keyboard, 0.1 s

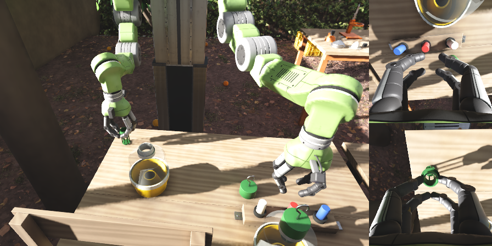R -234 531 648, 0 100 0, 100 0 -10, 25, tips 18 -20 146, 18 22 146, -18 7 142, -18 -7 142. L 269 469 362, -1 100 1, -97 -1 24, 26, tips 19 23 146, 18 -19 145, -18 -19 145, -18 19 145. Base. Camera 1447, 0 60 80, 100 1 0

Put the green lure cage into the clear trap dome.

R> x15 L> d2 f5 s1 q1 z7
